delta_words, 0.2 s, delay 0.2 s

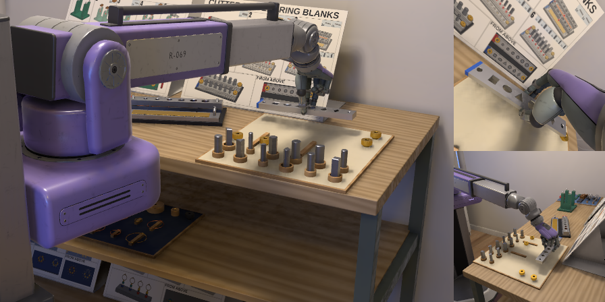R 206 563 1735, 0 100 0, 45 0 89, 28, tips 14 24 122, 24 67 123, 7 68 123, -8 28 65, -17 31 56. Base. Camera 626, 0 37 93, 100 -1 0

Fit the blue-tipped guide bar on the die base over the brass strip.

R left 61 up 21 away 9 ccw 4 close 15t504531488i498483496m499483493r500500499l500500500
